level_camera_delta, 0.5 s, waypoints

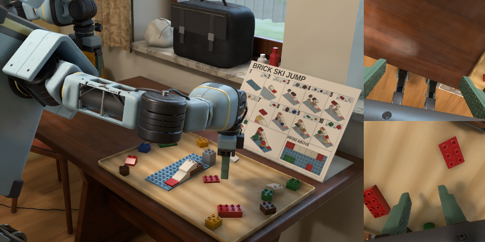R 133 634 1129, -1 100 0, 13 0 99, 42. L -321 467 1524, 0 100 0, 80 0 -60, 110. Base. Camera 711, 1 39 92, 100 -2 0

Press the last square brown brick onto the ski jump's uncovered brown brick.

R589522424499603500500 L500499500500500500500
